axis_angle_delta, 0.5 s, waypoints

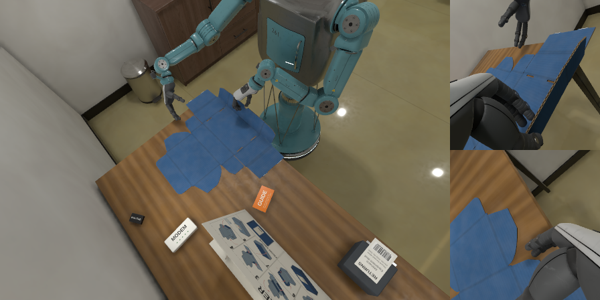R 617 -203 90, 0 98 -21, 50 -18 -85, 96, tips 15 -12 123, 21 106 124, 4 106 125. L 386 -10 68, 3 -1 -100, -90 44 -3, 20, tips 15 -28 124, 21 -62 126, 4 -63 126. Base. Camera 821 547 960, -21 -43 -88, -74 66 -14

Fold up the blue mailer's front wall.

right position: 0.0 0.0 0.0; thumb: 0.0 0.0 0.0; index: 0.0 0.0 0.0; middle: 0.0 0.0 0.0
left position: 0.2 0.3 -1.5; rotation: -0.19 0.12 -0.98 0.2; gripper: 0.4; thumb: 0.0 -0.5 0.0; index: 0.0 0.9 0.0; middle: 0.0 1.0 0.0
base: 0.0 0.0 0.0
